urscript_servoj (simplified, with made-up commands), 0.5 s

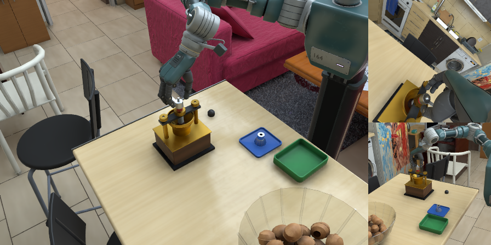R joints 109 54 -97 110 70 -78 65, 568 -182 207, -1 -1 -100, 99 -13 -1, 35, tips 15 22 124, 24 71 125, 6 72 125, -10 40 66, -21 39 60. Torso joints 679. Camera 1013 424 796, -45 -59 -67, -76 65 -7
servoj([1.9094, 0.9505, -1.7010, 1.9206, 1.2256, -1.3583, 1.1312])
rq_move(163)
set_thumb([0.015, 0.022, 0.124])
set_index([0.024, 0.071, 0.125])
set_middle([0.006, 0.072, 0.125])
set_ring([-0.010, 0.040, 0.066])
set_little([-0.021, 0.039, 0.060])
set_torso([0.679])

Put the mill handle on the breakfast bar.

servoj([1.8900, 0.9570, -1.7072, 1.9314, 1.2045, -1.3441, 1.1426])
rq_move(165)
set_thumb([0.015, 0.023, 0.124])
set_index([0.024, 0.070, 0.125])
set_middle([0.006, 0.070, 0.125])
set_ring([-0.010, 0.040, 0.067])
